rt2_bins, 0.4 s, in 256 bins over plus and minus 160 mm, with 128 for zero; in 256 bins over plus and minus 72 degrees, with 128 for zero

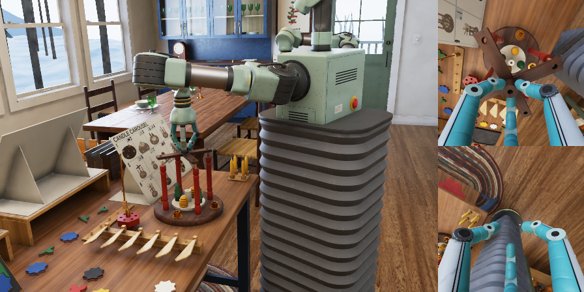R 388 -351 356, 0 0 -100, -90 -43 0, 44, tips 0 -30 146, 26 15 147, -26 15 147. L 387 285 249, 1 0 -100, -29 -96 0, 20, tips 0 16 146, 16 -9 146, -16 -9 147. Base. Camera -618 1187 672, 65 -70 -30, -74 -67 -3

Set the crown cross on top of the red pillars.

0 128 128 128 128 128 128 176 128 128 128 128 128 128 128 128 128 129 127 127 128 129 128 246 128 128 128 128 128 128 128 128 128 128 128 128
